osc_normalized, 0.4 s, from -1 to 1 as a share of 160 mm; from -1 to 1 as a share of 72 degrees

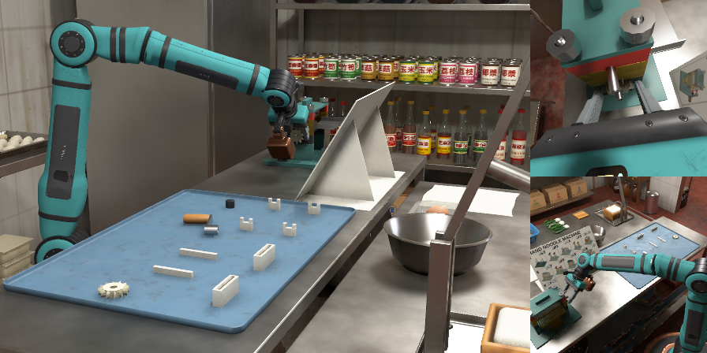R 578 449 100, -8 70 -71, 99 12 0, 57. Base. Camera 1422 -1436 495, -43 87 -25, 89 45 0

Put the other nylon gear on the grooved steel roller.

[0.046, -0.425, -0.007, -0.034, 0.017, -0.006, -0.04, 0.000, 0.000, 0.000]
